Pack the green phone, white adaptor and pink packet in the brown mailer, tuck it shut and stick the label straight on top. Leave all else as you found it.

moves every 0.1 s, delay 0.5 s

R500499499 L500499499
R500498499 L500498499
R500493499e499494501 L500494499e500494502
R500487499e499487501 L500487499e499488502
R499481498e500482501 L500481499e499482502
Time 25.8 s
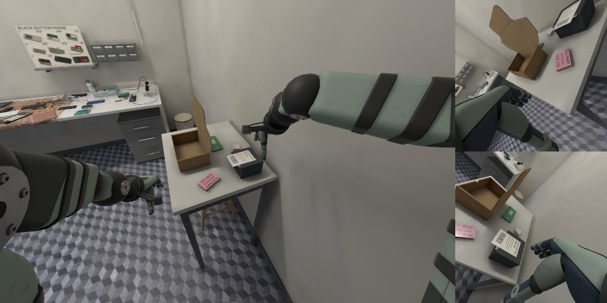C539 R527575350499600500496500600081t513490603i518589604m503590605r489590602e572516272 L442605323501600500504500400081t513510603i518411604m503411605r489410602e465510254 E497539

R499477498e499480501 L500477499e500479500
R500472499e498478500 L500473499e500478497
R500475499e498479500 L500475499e500479498
R500478499e499480501 L499477499e500480501
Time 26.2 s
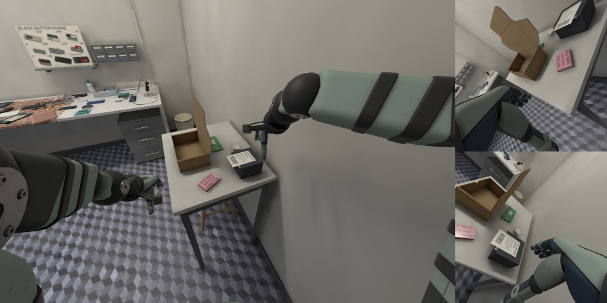C539 R527574350499600500496500600081t513490603i518589604m503590605r489590602e572517272 L442605323500600500504500400081t513510603i518411604m503411605r489410602e465510254 E497539

R500480499e499480501 L499480499e500480502
R500480499e500480502 L500481499e500480503
R500480499e500480502 L500480499e500480503
R500479499e500480501 L500478499e500479502
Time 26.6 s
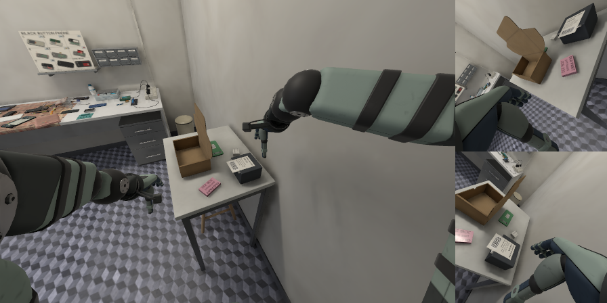C539 R527572350499600500496500600081t513490603i518589604m503590605r489590602e571517272 L442603323500600500504500400081t513510603i518411604m503411605r489410602e465510253 E497539

R500478498e499480501 L500478499e499480501
R500478498e499480501 L500479499e499480501
R500479499e499480501 L500480499e499480502
R500479499e499480502 L500479499e500480502
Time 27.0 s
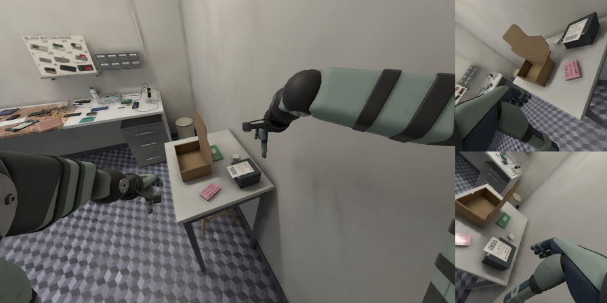C539 R527573350499600500496500600081t513490603i518589604m503590605r489590602e571516272 L442604323500600500504500400081t513510603i518411604m503411605r489410602e465509253 E497539

R499479499e499480502 L500479499e500480502
R499480499e499480502 L499479499e500480502
R500480499e499480501 L499480498e499480502
R500482499e500481502 L500482498e499481504
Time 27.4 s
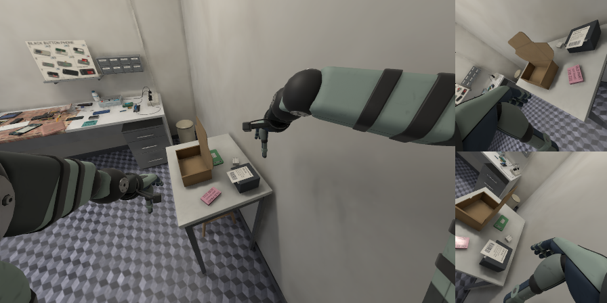C539 R527573349499600500496500600081t513490603i518589604m503590605r489590602e571517272 L442603323500600500504500400081t513510603i518411604m503411605r489410602e465510253 E497539

R500486498e501483503 L500487499e499483507
R500493498e501490503 L500493499e499490506
hold
hold
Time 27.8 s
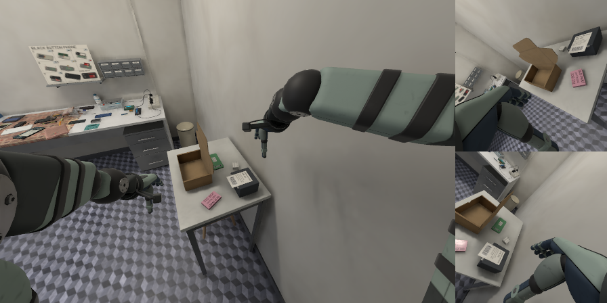C539 R526573350499600500496500600081t513490603i518589604m503590605r489590602e571517272 L442603323500600500504500400081t513510603i518411604m503411605r489410602e465510253 E497539

R499498499
hold
hold
L495494501
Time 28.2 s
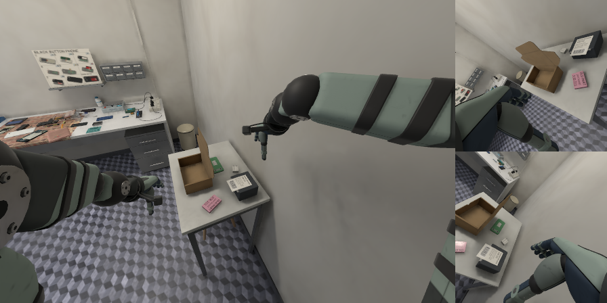C539 R527575349499600500496500600081t513490603i518589604m503590605r489590602e572517272 L442606323500600500504500400081t513510603i518411604m503411605r489410602e465510254 E497539

L487487504e484495496
L480479507
L474474509
L471471510
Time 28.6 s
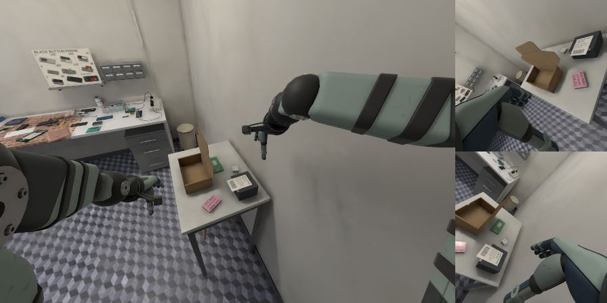C539 R527575349499600500496500600081t513490603i518589604m503590605r489590602e572516272 L442605323501600500504500400081t513510603i518411604m503411605r489410602e465510254 E497539

L471471510
L475474509
L480479507
L488486504
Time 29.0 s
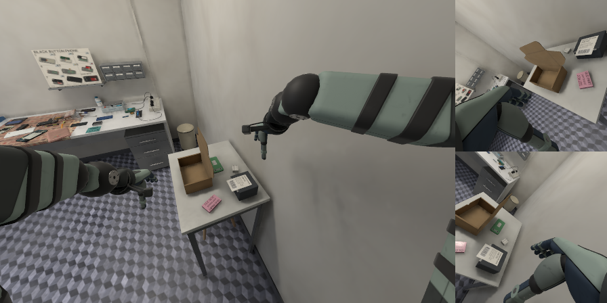C539 R526575349499600500496500600081t513490603i518589604m503590605r489590602e572516272 L436599325501600500504500400081t513510603i518411604m503411605r489410602e460508252 E497539

L496494501
hold
hold
L500499499
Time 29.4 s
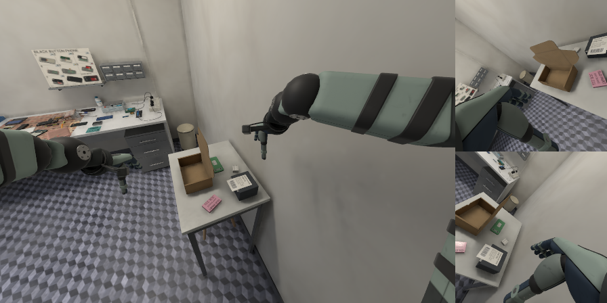C539 R527574350499600500496500600081t513490603i518589604m503590605r489590602e572516272 L425588330500600500503500400081t513510603i518411604m503411605r489410602e452506250 E497539

hold
B500502497
B498506491
B497512481
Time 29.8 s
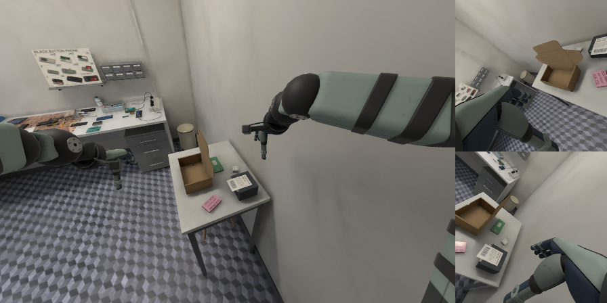C539 R527574349499600500496500600081t513490603i518589604m503590605r489590602e572516272 L422585331500600500503500400081t513510603i518411604m503411605r489410602e450506250 E497539

B495518471
B494524463
B493530455
B493536446
B492539439
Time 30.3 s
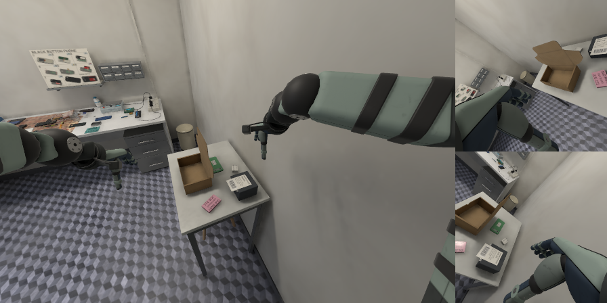C539 R526575349499600500496500600081t513490603i518589604m503590605r489590602e571516272 L422585331500600500504500400081t513510603i518411604m503411605r489410602e449506250 E497539

B491543433
B491547428
B491550424
B490551421
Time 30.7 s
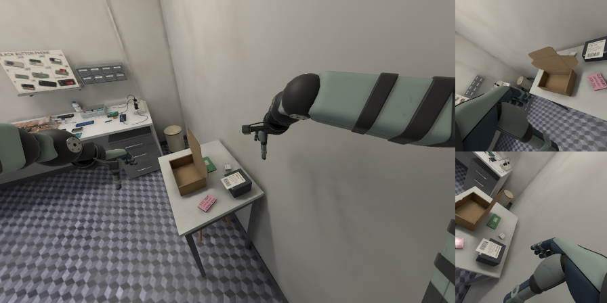C539 R526575349499600500496500600081t513490603i518589604m503590605r489590602e570516270 L422585331500600501504501400081t513510603i518411604m503411605r489410602e448506250 E497539

B489553418
B490553418
B490554418
B490552420
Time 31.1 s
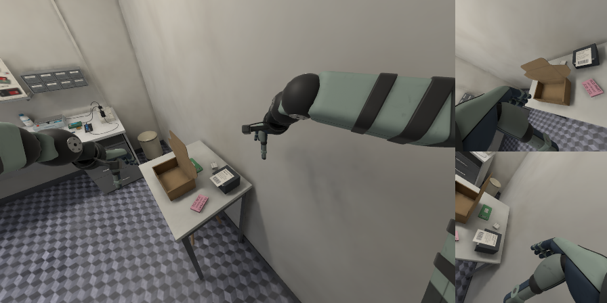C539 R526575350499600500496500600081t513490603i518589604m503590605r489590602e571516272 L422585331500600500504500400081t513510603i518411604m503411605r489410602e449506250 E497539

B490551422
B491548426
B491544432
B492540438
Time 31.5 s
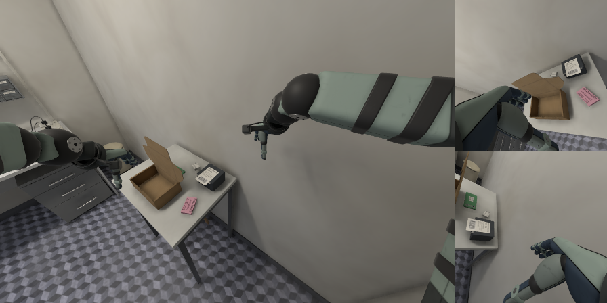C539 R526574350499600500496500600081t513490603i518589604m503590605r489590602e571516273 L422585331500600501504501400081t513510603i518411604m503411605r489410602e449506251 E497539

B492536443
B493531451
B494526460
B496520469
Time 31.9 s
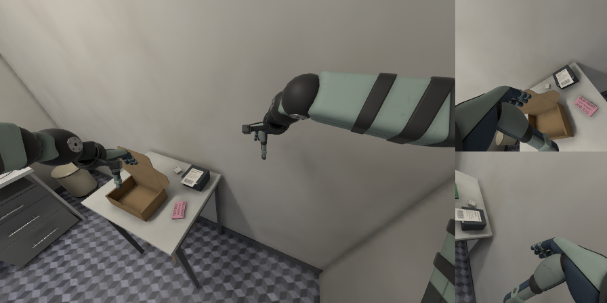C539 R527574350499600500496500600081t513490603i518589604m503590605r489590602e572517273 L422585331500600500504500400081t513510603i518411604m503411605r489410602e450506251 E497539

B497514478
B498508487
B498504495
B498504497
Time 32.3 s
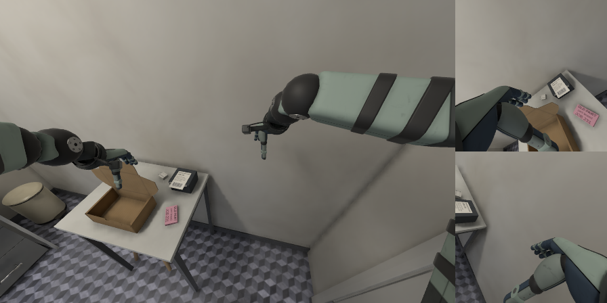C539 R527575350500600500496500600081t513490603i518589604m503590605r489590602e572516273 L422585331500600500504500400081t513510603i518411604m503411605r489410602e450506251 E497539

B497508494
B495514489
B493519485
B491524482
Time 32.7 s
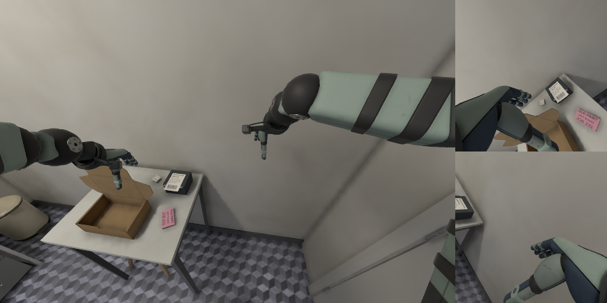C539 R527574350500600500496500600081t513490603i518589604m503590605r489590602e572516272 L423585331500600500504500400081t513510603i518411604m503411605r489410602e450506251 E497539

B490529478
B488534474
B487538471
B485542468
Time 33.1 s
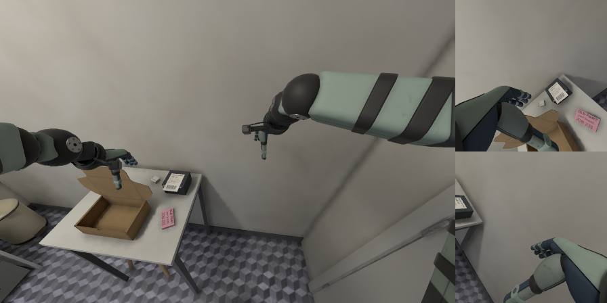C539 R526575349499600500496500600081t513490603i518589604m503590605r489590602e570516271 L422585331500600500504500400081t513510603i518411604m503411605r489410602e448506250 E497539

B484546465
B483549462
B482554459
B481557457
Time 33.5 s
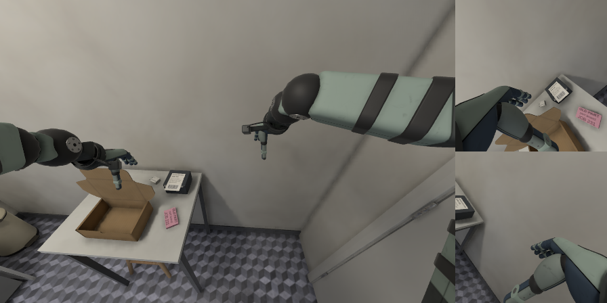C539 R526574349499600500496500600081t513490603i518589604m503590605r489590602e571516272 L422585331500600501504501400081t513510603i518411604m503411605r489410602e449506250 E497539

B480560455
B480561453
B479564451
B479566449
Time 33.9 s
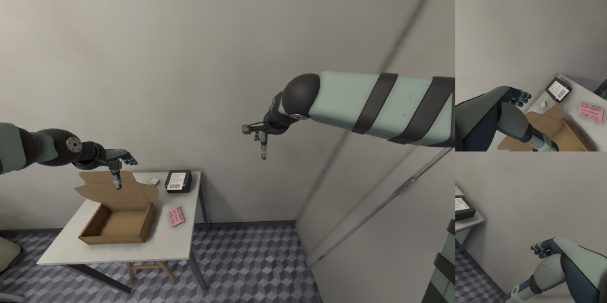C539 R526574349499600500496500600081t513490603i518589604m503590605r489590602e571516272 L422585331500600500504500400081t513510603i518411604m503411605r489410602e449506250 E497539

B478567449
B477569447
B477570447
B478570447
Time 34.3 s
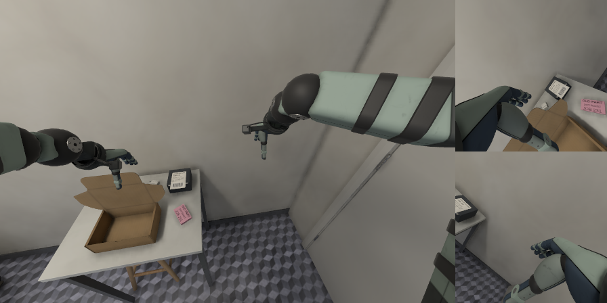C539 R526574350499600500496500600081t513490603i518589604m503590605r489590602e572516273 L422585331500600501504501400081t513510603i518411604m503411605r489410602e449506250 E497539

B478569447
B477570447
B477569448
B478567449
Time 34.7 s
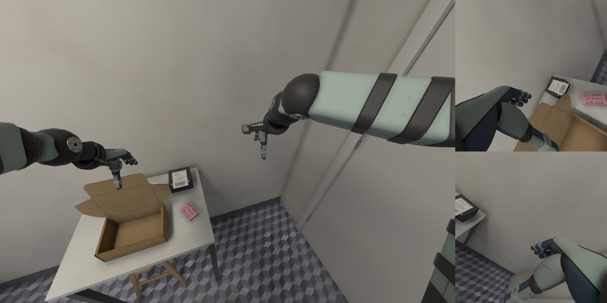C539 R526575350499600500496500600081t513490603i518589604m503590605r489590602e571516272 L422585331500600500504500400081t513510603i518411604m503411605r489410602e449506250 E497539

B479565450
B479564451
B480561453
B481557457
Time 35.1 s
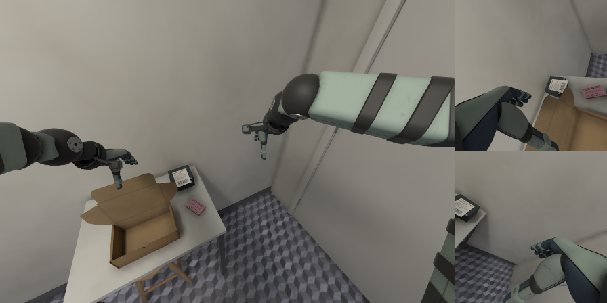C539 R526575350499600500496500600081t513490603i518589604m503590605r489590602e571516273 L422585331500600500504500400081t513510603i518411604m503411605r489410602e449506251 E497539

B481556458
B483551461
B484548463
B485544466
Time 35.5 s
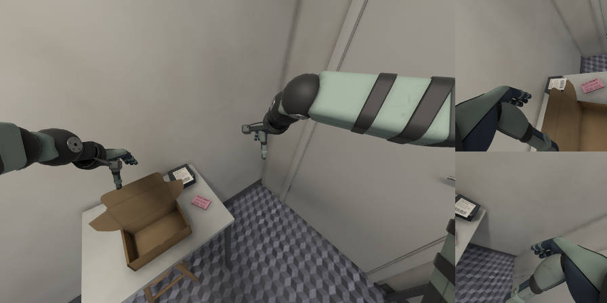C539 R527574350499600500496500600081t513490603i518589604m503590605r489590602e572517273 L422585331500600501504501400081t513510603i518411604m503411605r489410602e449506251 E497539

B486541469
B487536472
B489531476
B491526480
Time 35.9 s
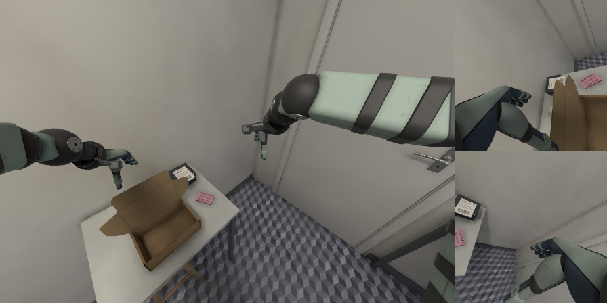C539 R527574350500600500496500600081t513490603i518589604m503590605r489590602e570516271 L422585331500600500504500400081t513510603i518411604m503411605r489410602e448506250 E497539

B492522483
B494517487
B496511491
B498506495
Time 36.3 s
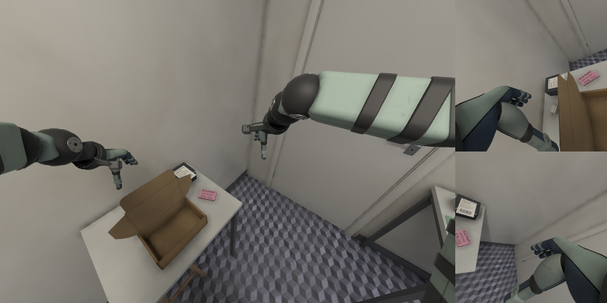C539 R527574350500600500496500600081t513490603i518589604m503590605r489590602e572516273 L422585331500600500504500400081t513510603i518411604m503411605r489410602e450506251 E497539

hold
hold
hold
hold
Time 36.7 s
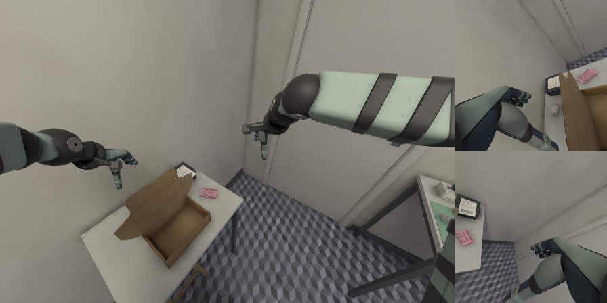C539 R527574350500600500496500600081t513490603i518589604m503590605r489590602e572516273 L422585331500600500504500400081t513510603i518411604m503411605r489410602e450506251 E497539

hold
E501501
E508515
E520540
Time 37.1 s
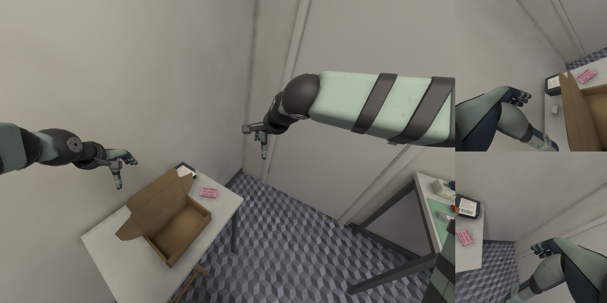C539 R527575350499600500496500600081t513490603i518589604m503590605r489590602e572516272 L422585331500600500503500400081t513510603i518411604m503411605r489410602e450506250 E497539

E531562
E533566
E524548
hold
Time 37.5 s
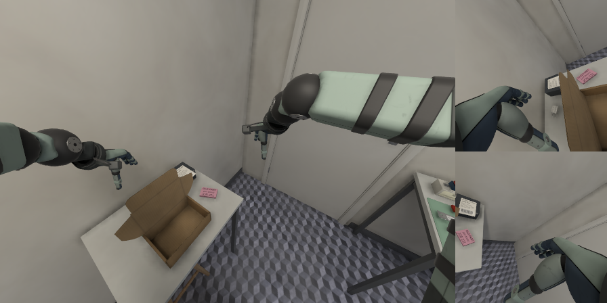C539 R527574349499600500496500600081t513490603i518589604m503590605r489590602e572516272 L422585331500600501504500400081t513510603i518411604m503411605r489410602e450506250 E497539

hold
hold
hold
hold
